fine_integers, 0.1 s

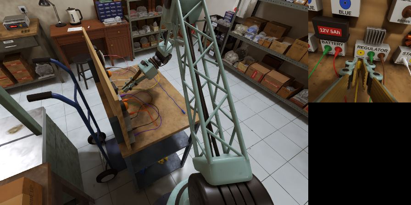R 811 0 931, -1 86 -51, 100 1 -1, 10. Camera 51 173 1585, 61 -31 -73, -46 -89 0
81085,45,93139,-15802,-15968,-8938,1035

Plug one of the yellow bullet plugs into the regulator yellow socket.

81010,1867,92339,-15843,-15845,-9058,0
